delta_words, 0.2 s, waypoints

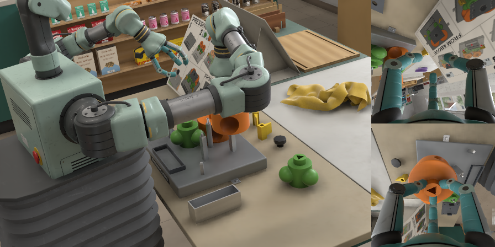R 41 741 1465, -1 100 1, -100 -1 7, 28, tips 0 -22 145, 18 12 145, -20 12 145. L -111 740 1778, 65 76 -2, -4 6 100, 51, tips 0 33 146, 29 -17 147, -29 -17 147. Base. Camera 950, -6 48 88, 99 12 0

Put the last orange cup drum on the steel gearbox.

R down 14 tipaway 0 close 14t500530482i463478470m537478471 L right 0 open 1t500500500i500500500m500500500 B500500500
